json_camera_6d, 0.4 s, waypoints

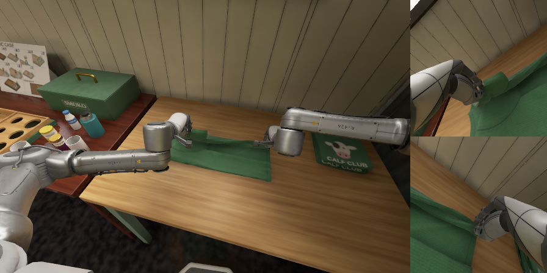R 270 37 729, 6 54 84, 24 -82 52, 0, tips 18 48 132, 26 62 135, 6 60 134, -11 58 131. L -78 -17 705, 9 39 92, -23 90 -36, 0, tips 18 -48 132, 25 -61 136, 6 -58 134, -11 -55 132. Base. Head 7 46. Camera 593, 0 -69 -72
{"right": {"position": [0.270, 0.037, 0.729], "rotation": [-0.969, -0.175, 0.177, 0.242, -0.822, 0.515], "gripper": 0.000, "thumb": [0.018, 0.048, 0.132], "index": [0.026, 0.062, 0.135], "middle": [0.006, 0.060, 0.134], "ring": [-0.011, 0.058, 0.131]}, "left": {"position": [-0.078, -0.017, 0.705], "rotation": [0.970, 0.174, -0.171, -0.226, 0.904, -0.363], "gripper": 0.000, "thumb": [0.018, -0.048, 0.132], "index": [0.025, -0.061, 0.136], "middle": [0.006, -0.058, 0.134], "ring": [-0.011, -0.055, 0.132]}, "base": [0.000, 0.000, 0.000], "head": [0.120, 0.799]}

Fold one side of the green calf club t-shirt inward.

{"right": {"position": [0.268, 0.048, 0.730], "rotation": [-0.969, -0.175, 0.177, 0.241, -0.837, 0.491], "gripper": 0.000, "thumb": [0.020, 0.071, 0.121], "index": [0.022, 0.045, 0.128], "middle": [0.006, 0.054, 0.131], "ring": [-0.011, 0.058, 0.131]}, "left": {"position": [-0.084, 0.020, 0.709], "rotation": [0.970, 0.176, -0.168, -0.222, 0.921, -0.318], "gripper": 0.000, "thumb": [0.020, -0.071, 0.120], "index": [0.022, -0.044, 0.128], "middle": [0.006, -0.051, 0.131], "ring": [-0.011, -0.055, 0.132]}, "base": [0.000, 0.000, 0.000], "head": [0.119, 0.799]}
